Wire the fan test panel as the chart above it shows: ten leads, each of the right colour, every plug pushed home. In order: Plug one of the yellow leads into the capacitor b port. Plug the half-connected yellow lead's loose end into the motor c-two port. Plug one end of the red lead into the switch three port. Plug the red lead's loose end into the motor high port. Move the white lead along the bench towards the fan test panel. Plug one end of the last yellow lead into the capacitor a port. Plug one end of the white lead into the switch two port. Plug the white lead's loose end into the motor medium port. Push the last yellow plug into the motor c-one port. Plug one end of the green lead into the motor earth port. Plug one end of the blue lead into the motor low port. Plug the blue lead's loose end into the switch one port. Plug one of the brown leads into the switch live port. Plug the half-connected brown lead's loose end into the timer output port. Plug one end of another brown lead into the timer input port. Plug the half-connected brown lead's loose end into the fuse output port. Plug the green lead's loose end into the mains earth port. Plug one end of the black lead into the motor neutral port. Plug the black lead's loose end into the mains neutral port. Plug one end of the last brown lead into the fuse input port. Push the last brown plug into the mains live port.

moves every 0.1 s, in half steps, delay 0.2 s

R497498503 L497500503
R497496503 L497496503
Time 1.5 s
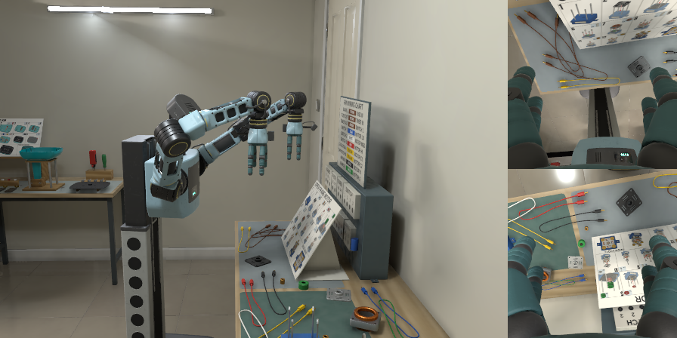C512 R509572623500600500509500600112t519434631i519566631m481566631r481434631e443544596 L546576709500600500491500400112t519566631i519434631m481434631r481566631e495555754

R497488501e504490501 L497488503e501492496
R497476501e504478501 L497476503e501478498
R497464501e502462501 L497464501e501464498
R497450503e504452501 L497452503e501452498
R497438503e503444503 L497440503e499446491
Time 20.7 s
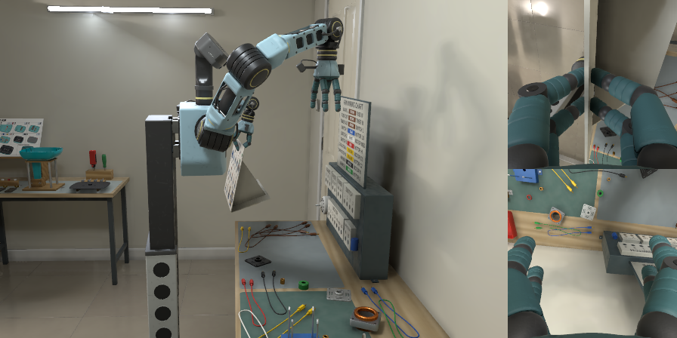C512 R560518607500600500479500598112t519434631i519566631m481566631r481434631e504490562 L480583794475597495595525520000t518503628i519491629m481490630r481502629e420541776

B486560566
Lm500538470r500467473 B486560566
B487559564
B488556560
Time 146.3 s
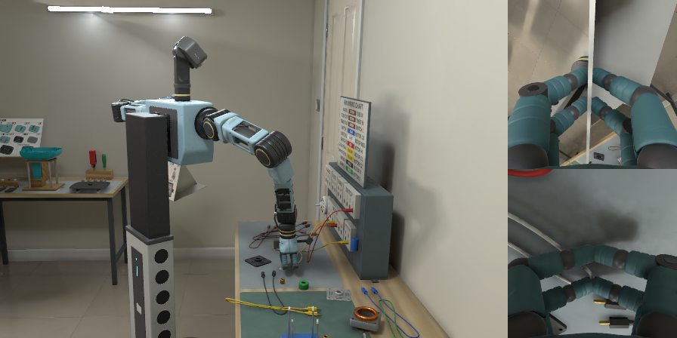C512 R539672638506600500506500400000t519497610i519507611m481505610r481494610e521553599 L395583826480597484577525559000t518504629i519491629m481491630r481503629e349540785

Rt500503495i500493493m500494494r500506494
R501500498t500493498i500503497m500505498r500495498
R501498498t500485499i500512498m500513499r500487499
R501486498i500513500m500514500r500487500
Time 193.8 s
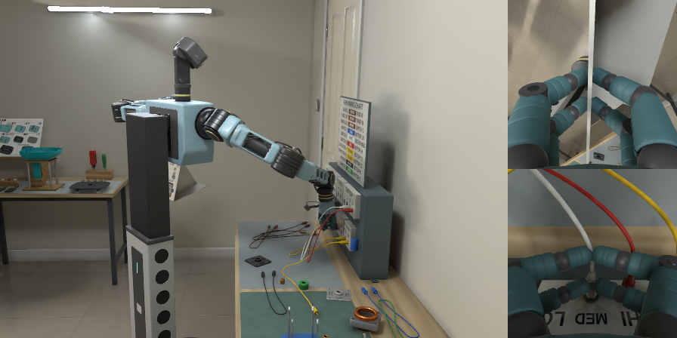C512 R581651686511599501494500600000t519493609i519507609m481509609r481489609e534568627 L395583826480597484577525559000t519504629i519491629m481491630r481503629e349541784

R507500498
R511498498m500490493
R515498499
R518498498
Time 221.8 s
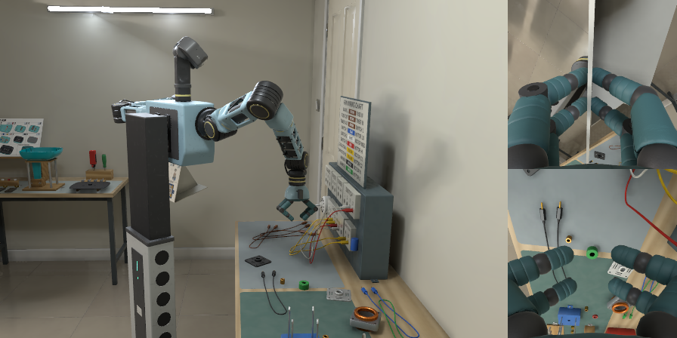C512 R546624631501600492598500518031t519477609i519524609m481524609r481476609e515516590 L397583819480597484577525559000t519504629i519491629m481491630r481503629e351541777

B483450500
B481445499
R501500498 B479440499
B478436500
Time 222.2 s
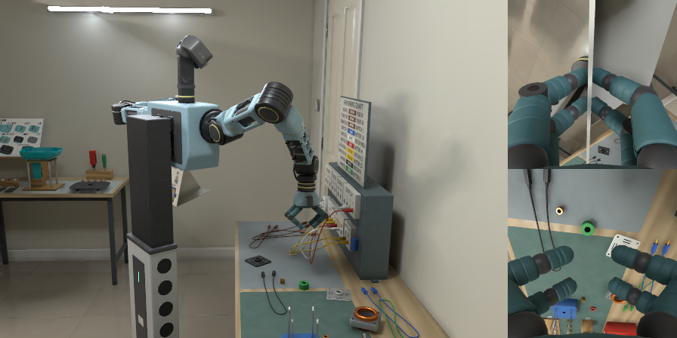C512 R553624610501600492598500518031t519477609i519524609m481524609r481476609e522516569 L405583798480597484577525559000t519504629i519491629m481491630r481503629e358541756

B477433500
B476432500
B476431499
B477432499
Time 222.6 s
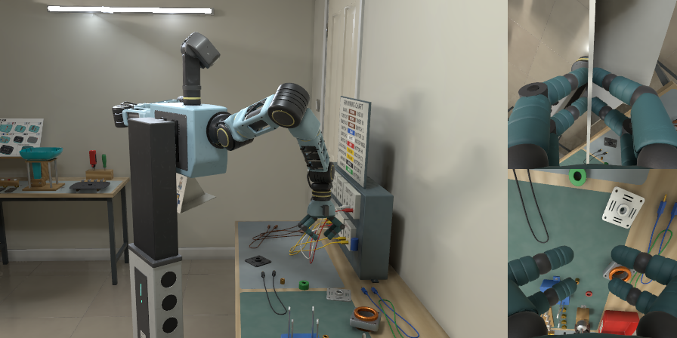C512 R562624582501600492598500518031t519477609i519524609m481524609r481476609e532516541 L414583770480597485577525559000t519504629i519491629m481491630r481503629e368541729

B478434500
B479437500
B479441500
B481446500
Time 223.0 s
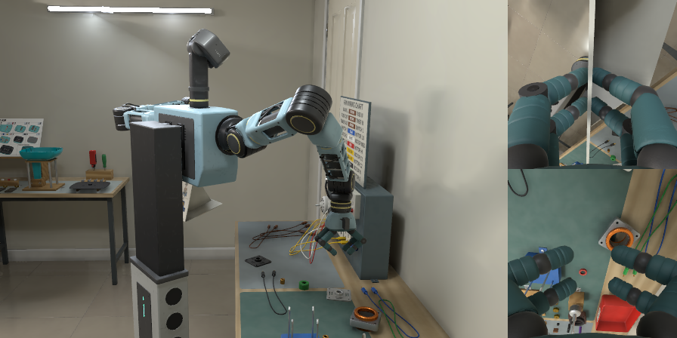C512 R572624554501600492598500518031t519477609i519524609m481524609r481476609e541516513 L424583741480597485577525559000t519504629i519491629m481491630r481503629e377541701

B483451500
B486458499
B488465499
B491473500
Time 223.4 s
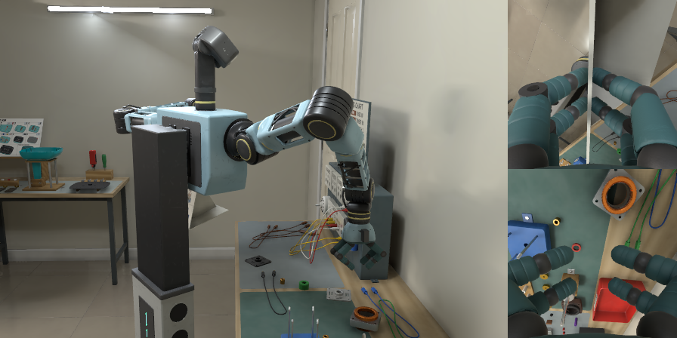C512 R579624532501600492598500518031t519477609i519524609m481524609r481476609e548516492 L431583720480597485577525559000t519504629i519491629m481491630r481503629e384541680

B494481500
R497498503 B497490500
Lt500482490r500466472
hold
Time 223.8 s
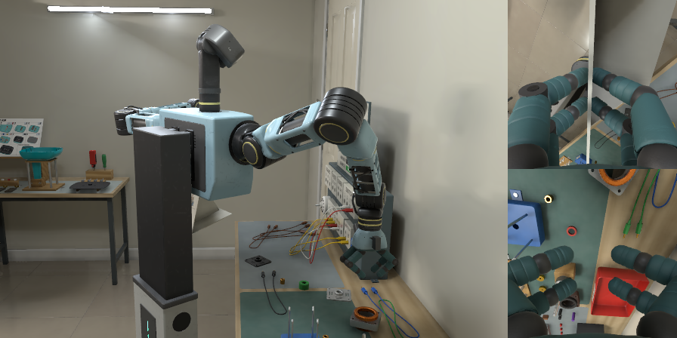C512 R582624523501600492598500518031t519477609i519524609m481524609r481476609e551516483 L434583711480597485577525558000t519504629i519491629m481491630r481503629e388541671

hold
hold
hold
hold
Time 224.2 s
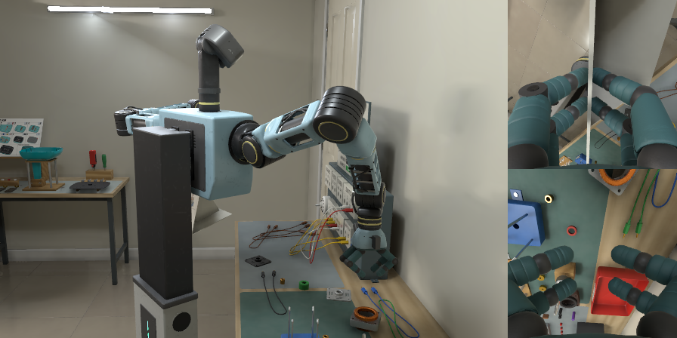C512 R582624525501600492598500518031t519477609i519524609m481524609r481476609e551516483 L434583713480597484577525558000t519504629i519491629m481491630r481503629e388541671

R512496496
R529490498
R557484496
R581484494
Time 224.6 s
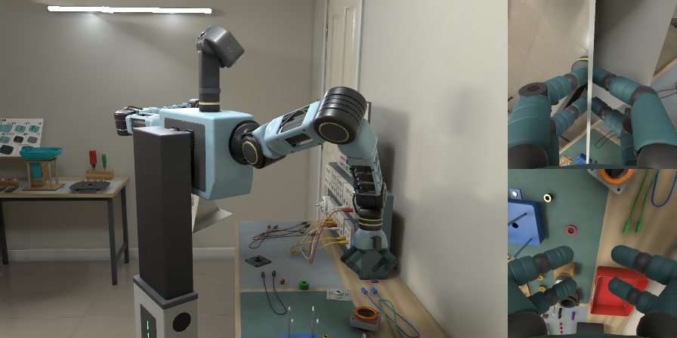C512 R583624524501600492598500518031t519477609i519524609m481524609r481476609e551516483 L434583712480597485577525558000t519504629i519491629m481491630r481503629e388541671

R608504496
R622532499
R613574499
R592610500501500498500
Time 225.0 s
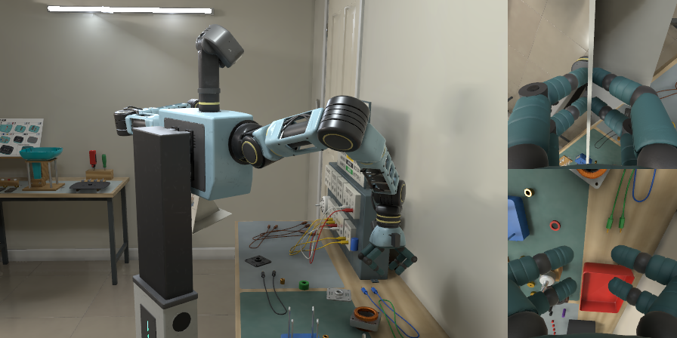C512 R598624524501600492598501518031t519477609i519524609m481524609r481476609e555524483 L434583712480597485577525558000t519504629i519491629m481491630r481503629e387541671

R558636500
R530650500
R511646500
R503634499
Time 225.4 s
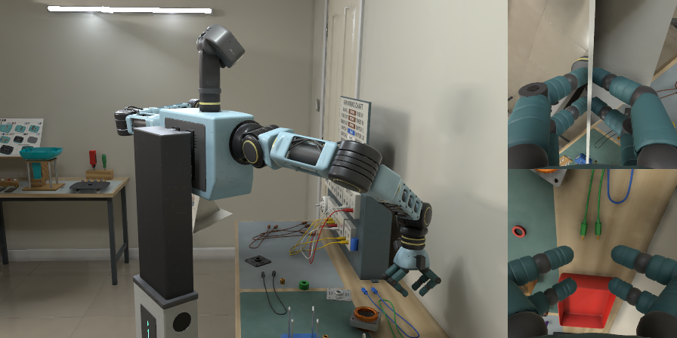C512 R611642524500600493598502518031t519477609i519524609m481523609r481476609e560548486 L434583712480597485577525558000t519504629i519491629m481491630r481503629e387541671

R498610499
R496582499
R496550499
R498526499
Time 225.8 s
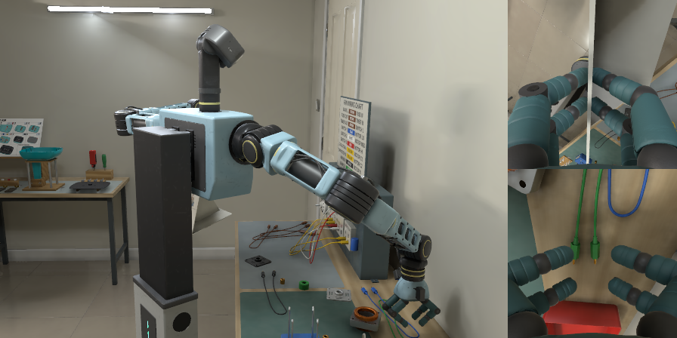C512 R611661524500600492598501518031t519477609i519524609m481523609r481476609e560563491 L434583712480597485577525558000t519504629i519491629m481491630r481503629e387541671

hold
hold
hold
hold
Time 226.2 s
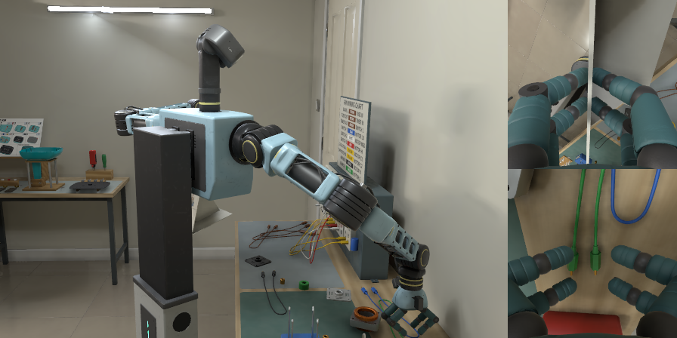C512 R611665524501600492598500518031t519477609i519524609m481523609r481476609e560565491 L434583712480597485577525558000t519504629i519491629m481491630r481503629e387541671

R502514501t500505500i500495500m500495500r500505500
R505528504
R507542505t500505500i500495500m500495500r500505500
R504548506t500505500i500495500m500495500r500505500
R503544503t500501499i500498499m500498499r500502499
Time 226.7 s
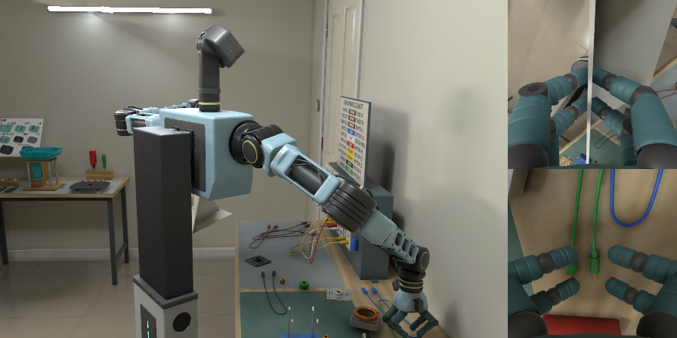C512 R612668525501600492598500518022t519481609i519519609m481519609r481481609e560569493 L434583712480597485577525558000t519504629i519491629m481491630r481503629e387541671

R500534500t500503498i500495497m500495497r500505497
R500520500t500501500i500498499m500498499r500502499
Rt500503499i500496498m500496498r500504498
Rt500504502i500497502m500497502r500503502
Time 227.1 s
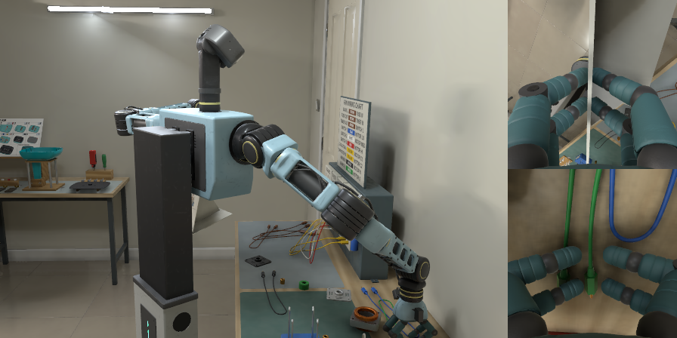C512 R612674525501600492598500518015t519485608i519515607m481515607r481485607e560573497 L434583712480597485577525558000t519504629i519491629m481491630r481503629e387541671

Rt500504501i500497502m500497502r500503502
R499500497t500504501i500497502m500497502r500503502
Rt500505501i500496501m500496501r500504501
Rt500505500i500495500m500495500r500499500
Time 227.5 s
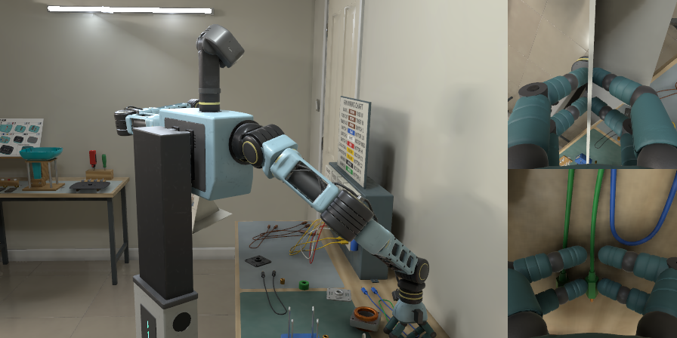C512 R612674525501600492598500518007t519489609i519512609m481512609r481488609e560573497 L434583712480597485577525558000t519504629i519491629m481491630r481503629e387541671

Rt500505500i500495500m500501500r500499500
Rt500505500i500495500
Rt500505500i500495500
Rt500506500i500494500
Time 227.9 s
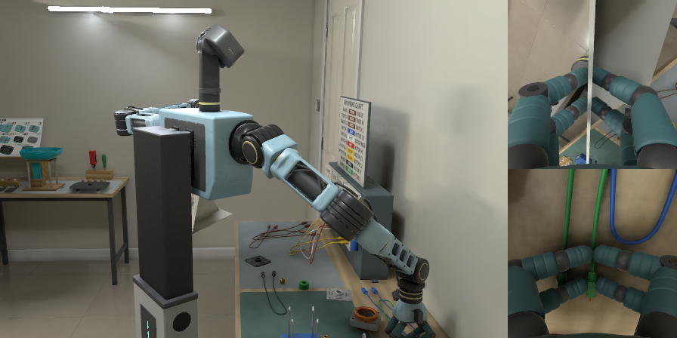C512 R612674525501600492598500518000t519494610i519508610m481511609r481487609e560573497 L434583712480597485577525558000t519504629i519491629m481491630r481503629e387541671

Rt500502497i500496497m500496498r500503498
Rt500504495i500493494m500493496r500507496
Rt500505495i500492494m500492496r500507496
Rt500504497i500494496m500496498r500504498
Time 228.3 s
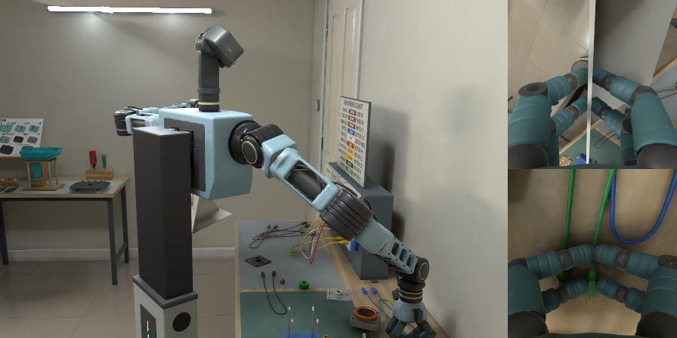C512 R612674525501600492598500518000t519495610i519508610m481510608r481489608e560573497 L434583712480597485577525558000t519504629i519491629m481491630r481503629e388541671

Rt500505497i500493496m500496498r500505498
Rm500495497r500505497
Ri500492495r500506497
Rt500506496m500494496r500506496
Ri500491494m500493496r500507496
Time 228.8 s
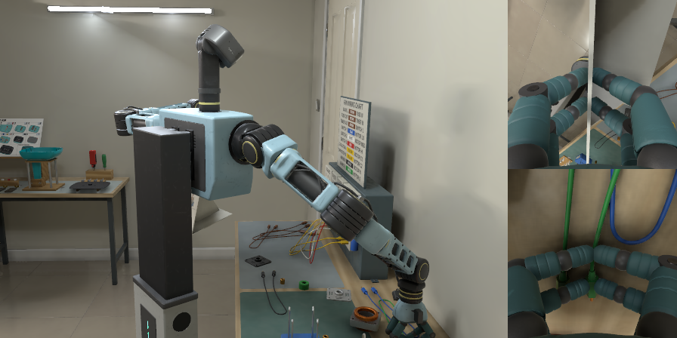C512 R612674525501600492598500518000t519495610i519508610m481509608r481490608e560573497 L434583712480597485577525558000t519504629i519491629m481491630r481503629e388541671

R499498497t500507495i500490493m500492495r500508495
R499490497
R499478497i500489492m500491494r500509494
R498460499
